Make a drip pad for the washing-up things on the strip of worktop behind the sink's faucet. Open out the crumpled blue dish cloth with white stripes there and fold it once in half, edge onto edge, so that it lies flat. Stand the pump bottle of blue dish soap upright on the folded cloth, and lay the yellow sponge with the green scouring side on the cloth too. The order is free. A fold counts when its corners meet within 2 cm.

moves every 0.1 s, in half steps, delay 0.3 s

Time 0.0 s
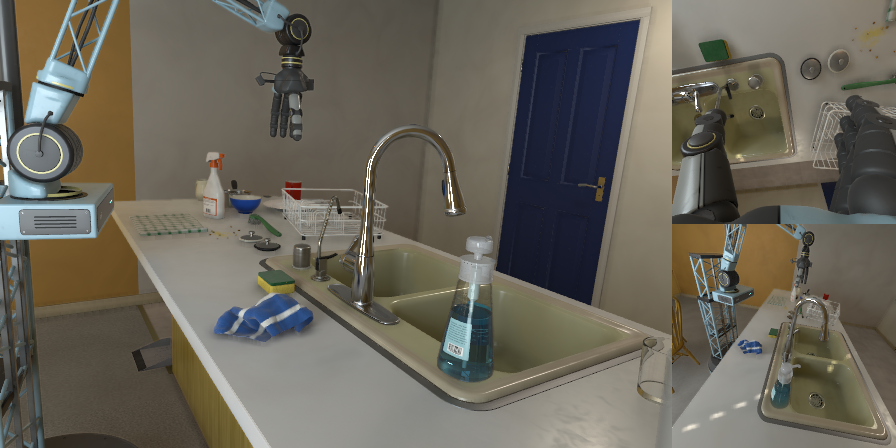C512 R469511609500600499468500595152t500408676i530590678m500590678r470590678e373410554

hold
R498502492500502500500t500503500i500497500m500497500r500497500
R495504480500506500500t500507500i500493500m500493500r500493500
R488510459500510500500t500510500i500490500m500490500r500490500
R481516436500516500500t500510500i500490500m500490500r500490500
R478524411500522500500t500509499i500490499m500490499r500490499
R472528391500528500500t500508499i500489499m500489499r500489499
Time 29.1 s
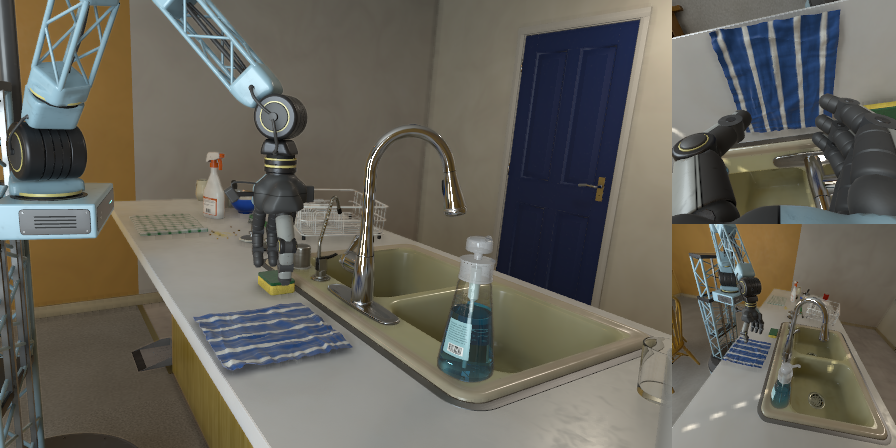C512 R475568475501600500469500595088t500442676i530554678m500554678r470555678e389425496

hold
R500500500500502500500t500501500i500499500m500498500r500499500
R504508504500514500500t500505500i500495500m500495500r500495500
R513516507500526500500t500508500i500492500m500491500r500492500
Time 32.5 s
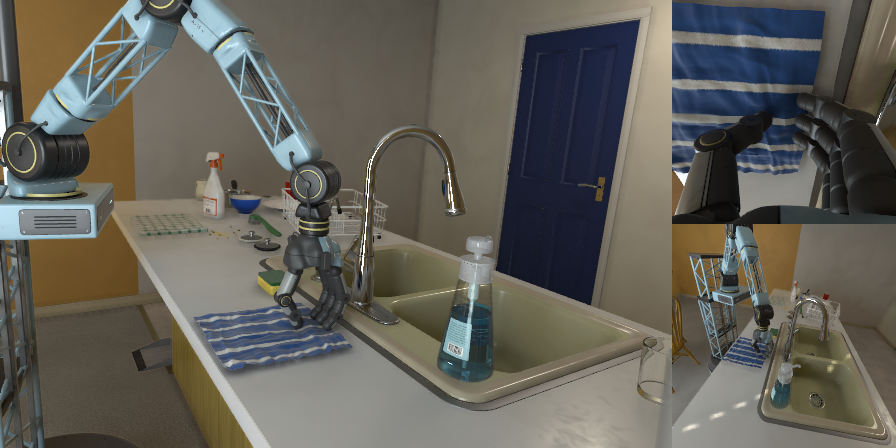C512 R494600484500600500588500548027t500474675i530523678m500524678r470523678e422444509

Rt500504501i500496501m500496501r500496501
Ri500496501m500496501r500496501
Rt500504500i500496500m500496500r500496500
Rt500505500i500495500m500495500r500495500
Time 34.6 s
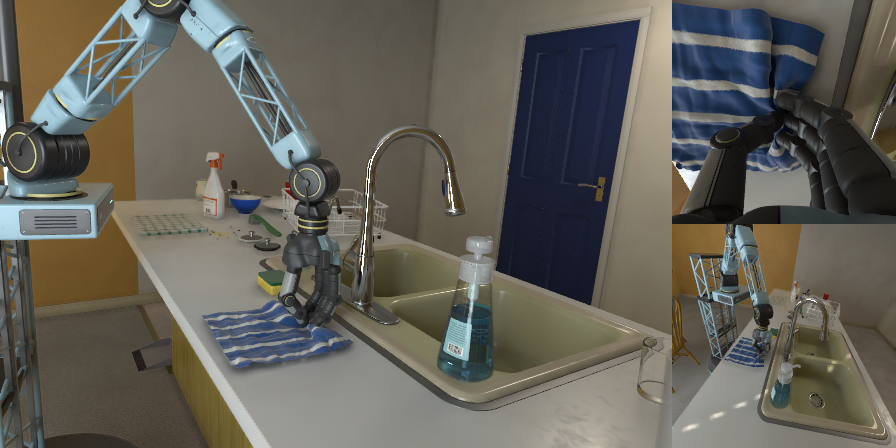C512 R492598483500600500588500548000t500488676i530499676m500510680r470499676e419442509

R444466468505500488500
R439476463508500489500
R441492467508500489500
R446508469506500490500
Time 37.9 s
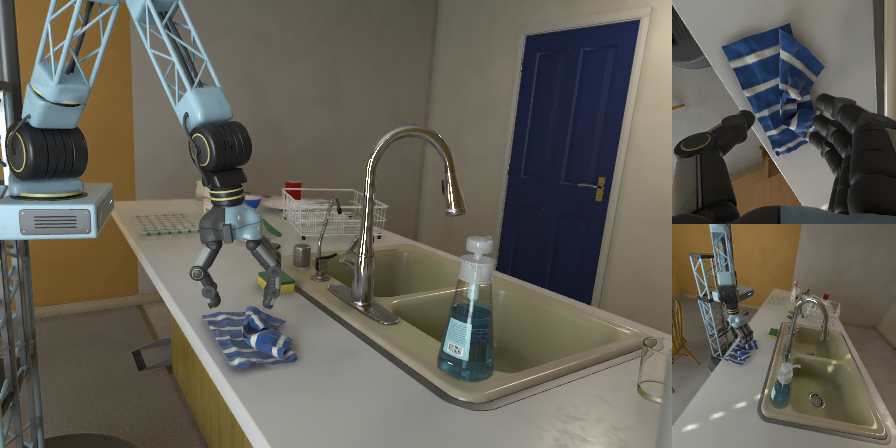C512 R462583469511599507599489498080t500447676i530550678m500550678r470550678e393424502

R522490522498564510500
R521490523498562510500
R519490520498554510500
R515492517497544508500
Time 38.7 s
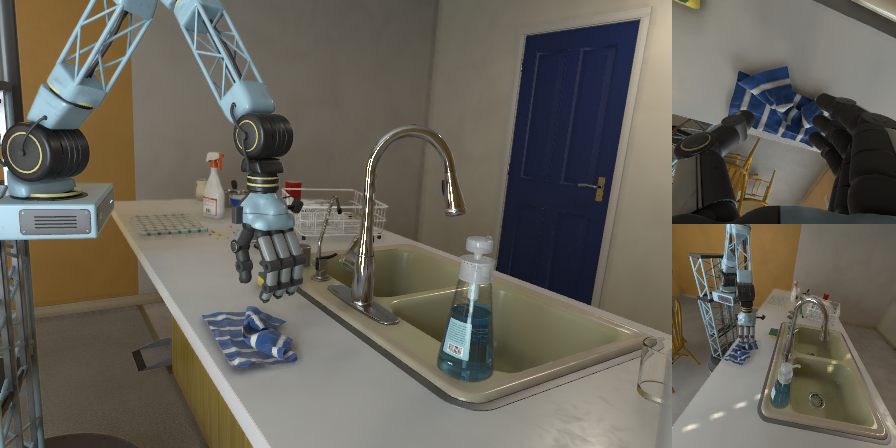C512 R470579477500600500569500428080t500447676i530550678m500550678r470550678e404426523

R499500503t500502500i500498500m500498500r500498500
R500506509t500505500i500495500m500495500r500495500
R502514517500498500500
R503530532500496500500t500505500i500495500m500495500r500495500
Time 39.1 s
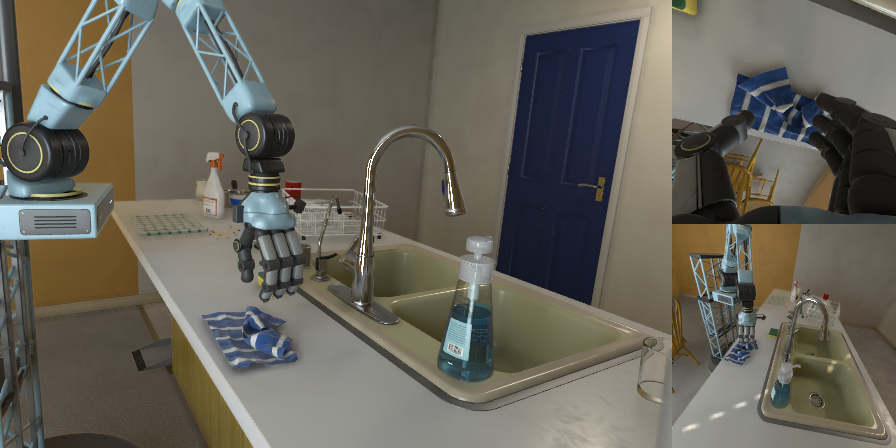C512 R470579477500600500569500428079t500447676i530550678m500550678r470550678e404426523

R503540541500494500500t500505500i500495500m500495500r500495500
R501544538t500505500i500495500m500495500r500495500
R501540529499498498500t500501500i500499500m500499500r500499500
R502538517499498498500t500504499i500498499m500498499r500498499
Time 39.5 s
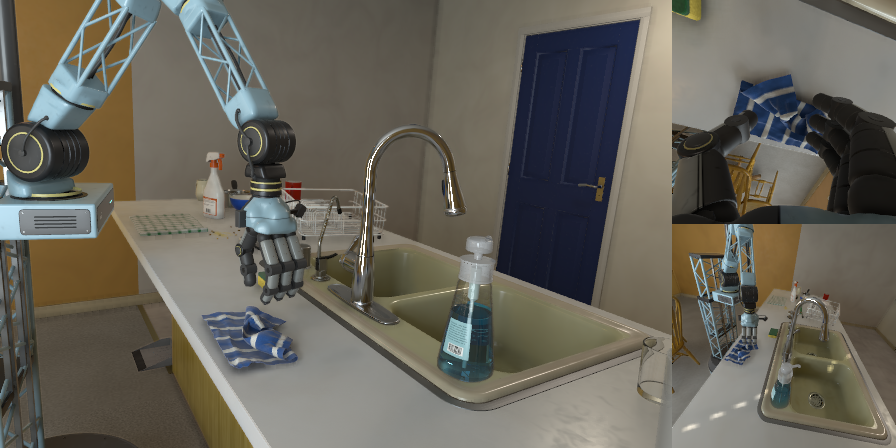C512 R470584483500600500571500430068t500453676i530544678m500544678r470544678e407428524

R501538511t500501500m500498500
R500538504t500502500
R498536501t500506500i500496500m500497500r500496500
R498532501t500501500i500500501m500499500r500500501
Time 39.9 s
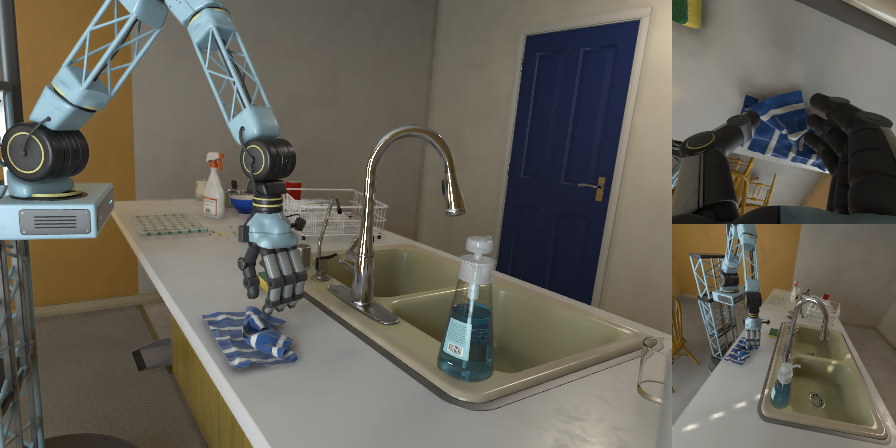C512 R471593487500600500572500431062t500456675i530541678m500541678r470541678e411431525

R498526501m500501500
R500514500i500501500m500501500
hold
Rr500501500
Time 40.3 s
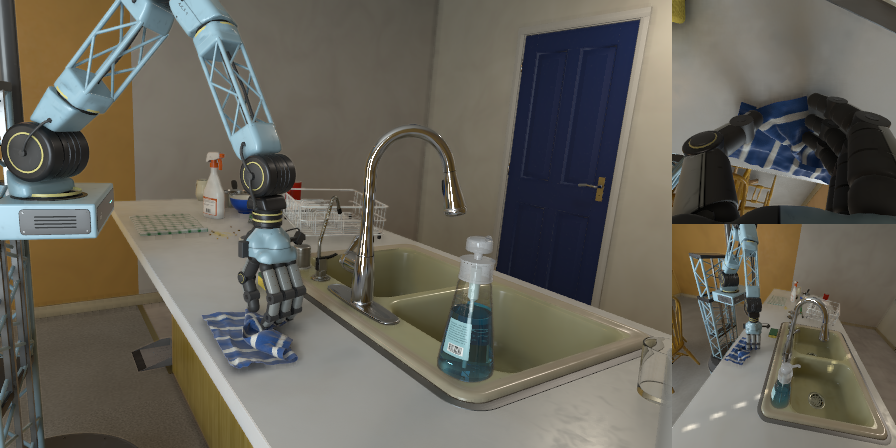C512 R471599488501600500572500431058t500458676i530540678m500540678r470540678e415435523

hold
R497502499
R490504494500506500500t500499501
R479504486500510500500
R465504475500516500500t500498501
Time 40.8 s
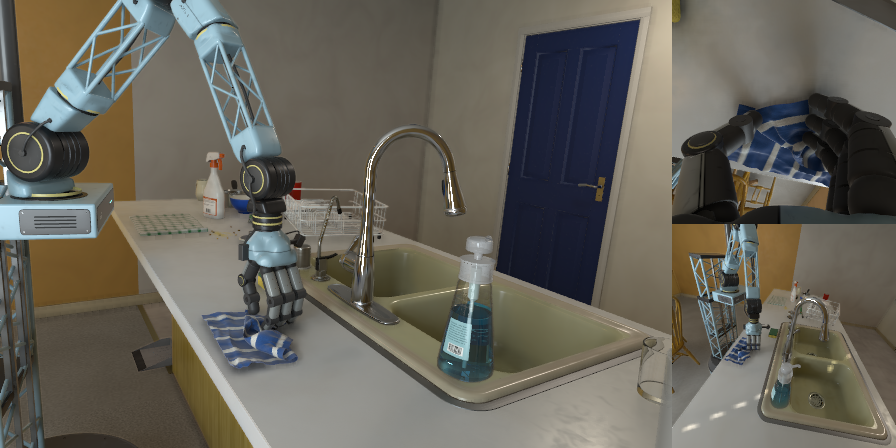C512 R470600488501600500572499431059t500458675i530540678m500540678r470540678e415435523

R457504468500522500500
R456504466500526500500r500501500
R462504470500526500500
R468504471498530501500
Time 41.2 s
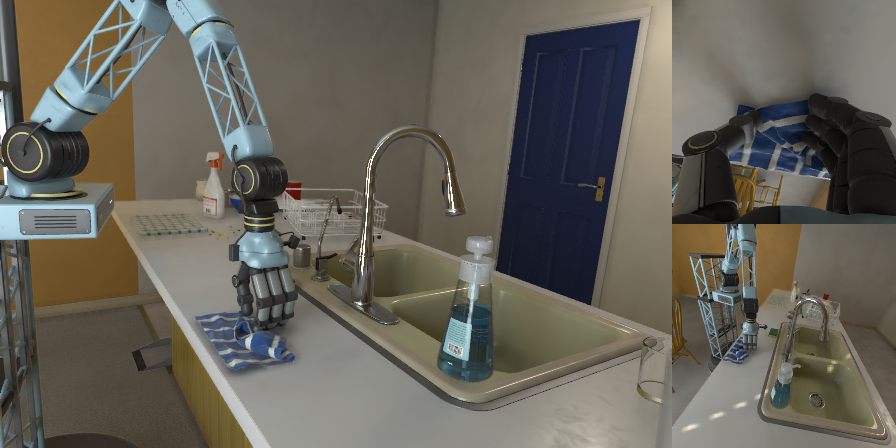C512 R463600483500600500562500422059t500458676i530540678m500540678r470540678e414434521

R473504473498534501500
R479504477500534500500
R485504479499534498500t500499500
R492504479497536499500
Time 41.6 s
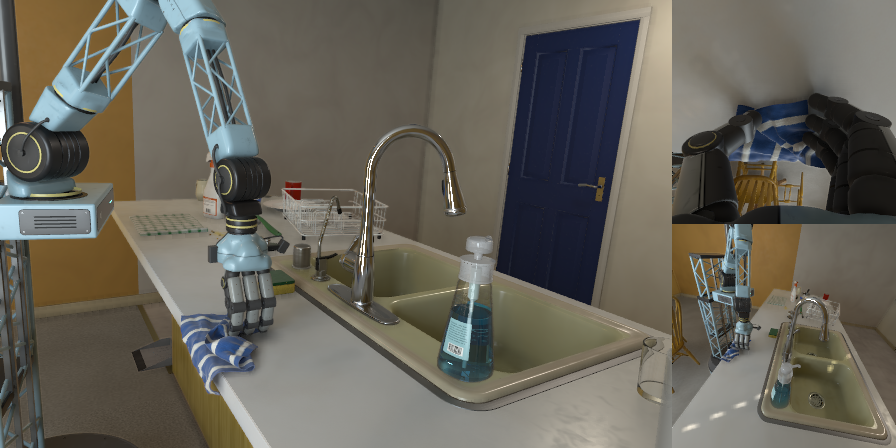C512 R458600478500600500546500411060t500457676i530540678m500540678r470540678e412433520

R496504484497536499500
R502504486500536500500t500501500r500502501
R506504486500534500500
R507504487497532499500
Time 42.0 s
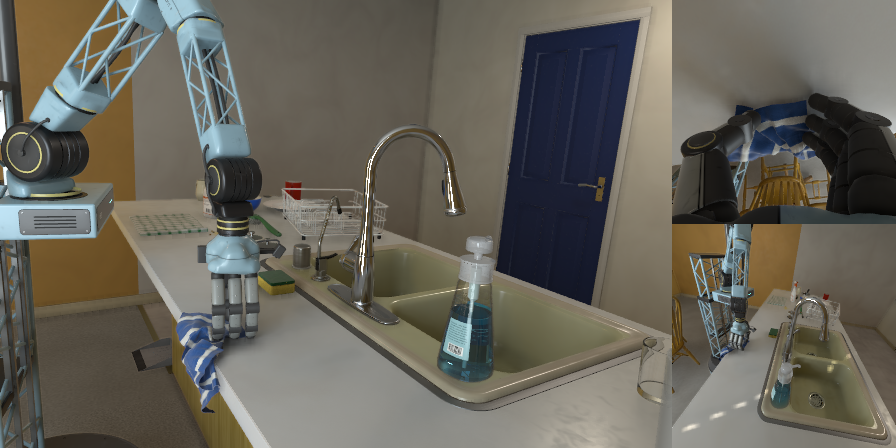C512 R456600474500600500523500403061t500456676i530540678m500540678r470540678e413434520

R504504491497530499500t500502500r500503501
R504506494
R503506496500508500500
hold
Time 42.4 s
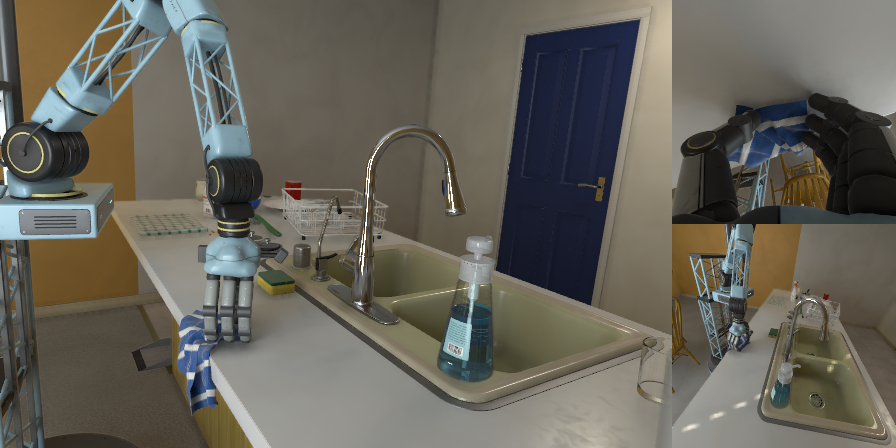C512 R457600472500600500500500400061t500456676i530540678m500540678r470540678e416435523

R500504500
Rr500503500
Rt500501500
hold
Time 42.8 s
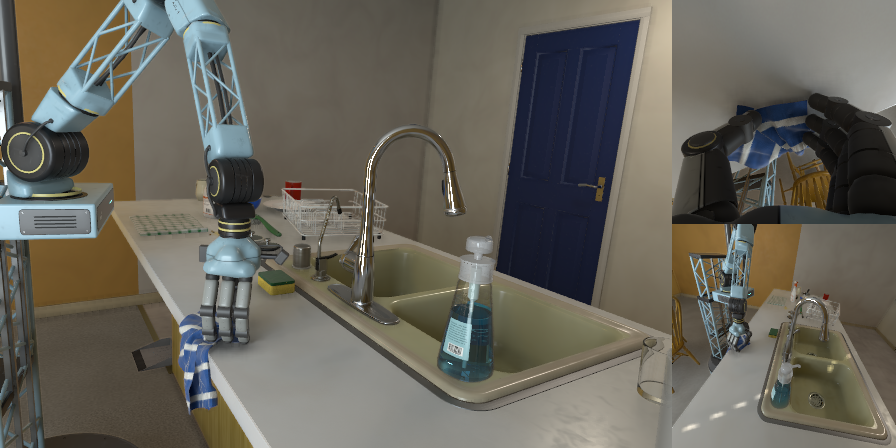C512 R457600471500600500497500400060t500457676i530540678m500540678r470540678e416435523

hold
Rr500502501
hold
hold
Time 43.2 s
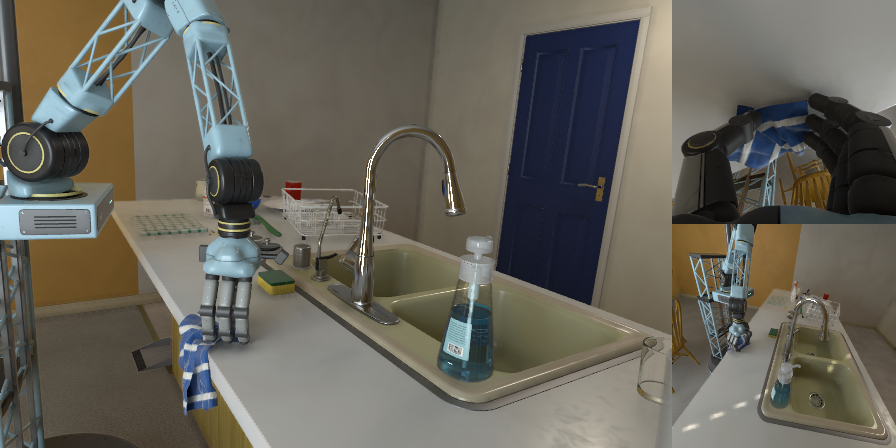C512 R457600472500600500497500400060t500457676i530540678m500540678r470541678e416435523

hold
hold
Rr500501501
R500504500499494498500
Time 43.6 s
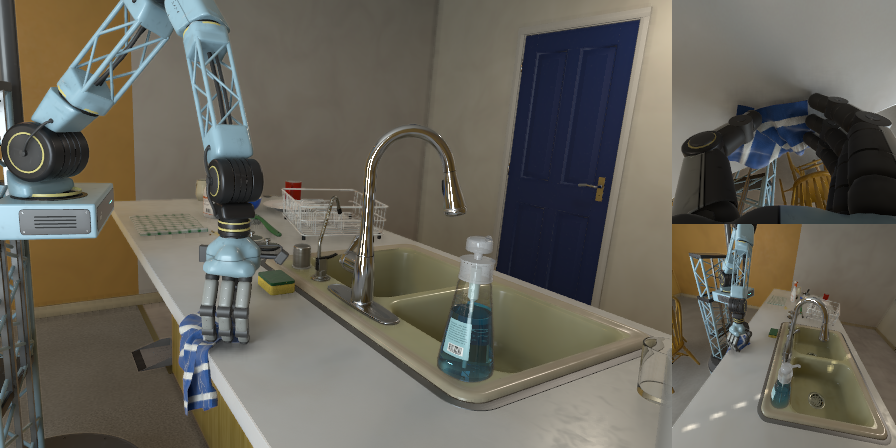C512 R457600472500600500497500400060t500457676i530540678m500540678r470541678e416435523

R497504504499484498500
R495504507499474498500
R494506510498466501500
R493506513500464500500
R495504512500464500500r500501500
